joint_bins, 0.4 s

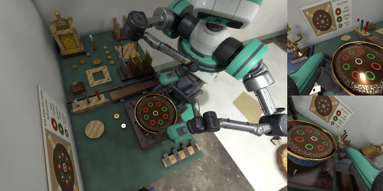R joints 115 8 -109 134 67 -111 158, 339 -17 103, 20 -5 -98, 82 -53 20, 0, tips 33 78 95, 29 109 122, 5 40 64, -10 37 58, -22 37 54. L joints 50 65 -41 122 71 -60 38, 486 148 118, -10 -35 -93, -96 29 0, 61, tips 9 2 124, 10 -104 123, 6 -43 71, -10 -41 63, -21 -40 56. Torso joints 199. Base. Camera 755 188 805, -40 -31 -86, -71 70 8

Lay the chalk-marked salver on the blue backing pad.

127 121 118 128 125 133 138 1 128 128 128 128 127 128 128 128 128 128 128 128 128 128 128 119 131 125 131 121 137 129 134 131 129 128 130 130 129 128 128 128 128 128 128 128 128 129 128 128 128 128
